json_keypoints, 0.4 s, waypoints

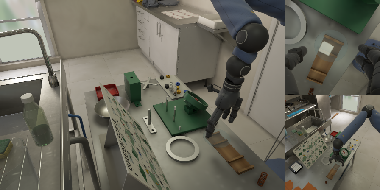R 672 -88 79, 5 -4 -100, -92 -40 -3, 121, tips 0 -73 177, 15 71 178, -15 71 178. Base. Camera 1149 415 650, -25 -79 -55, -95 32 -3
{"arm": {"points": [666.3, -83.3, 198.7, 736.1, -59.8, 80.7, 607.3, -116.3, 77.1], "thumb": [0.0, -72.6, 176.7], "index": [15.2, 70.8, 178.2], "middle": [-15.2, 70.5, 178.2]}, "base": [0.0, 0.0, 0.000]}

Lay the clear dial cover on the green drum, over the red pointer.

{"arm": {"points": [675.4, -82.2, 140.9, 741.7, -58.1, 20.9, 608.7, -105.7, 21.0], "thumb": [0.0, -72.8, 176.7], "index": [15.2, 71.3, 178.5], "middle": [-15.2, 70.5, 178.3]}}
